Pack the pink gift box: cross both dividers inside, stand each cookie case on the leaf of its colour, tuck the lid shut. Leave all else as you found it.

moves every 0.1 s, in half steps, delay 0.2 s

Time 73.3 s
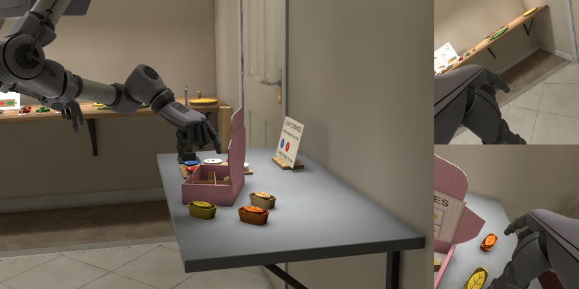C513 R486582565517598504588487454062t515494625i525599625m505543575r489540566l473538560e395516525 L356592757509598516513515402055t515501625i525406626m505456574r489460566l473462559e301521670

R503566494514500511500
R501540499
R500518500503500503500
hold
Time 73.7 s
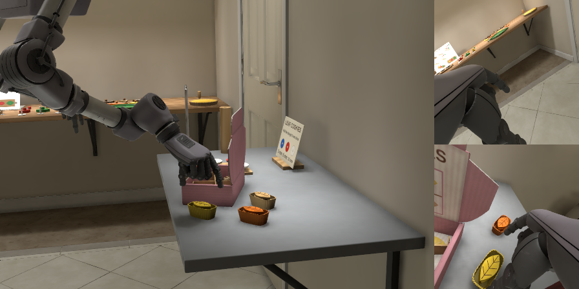C513 R486599564509599515589499454062t515494624i525599625m505543575r489540566l473538560e400518525 L356592757509598516513515402055t515501625i525406626m505456574r489460566l473462559e301521670

hold
hold
R499514501
R499530501
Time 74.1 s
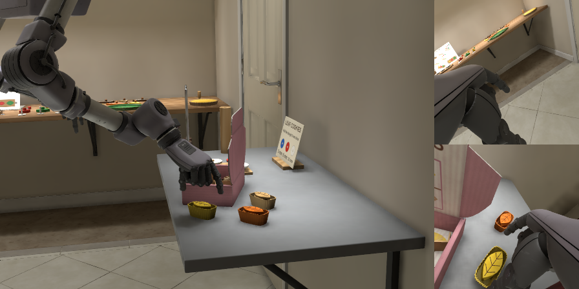C513 R486600564508598515588500453062t515494624i525599625m505543575r489540566l473538560e400518525 L356592757509598516513515402055t515501625i525406626m505456574r489460566l473462559e301521670

R499538504
R500538503
R500534500
R500524500
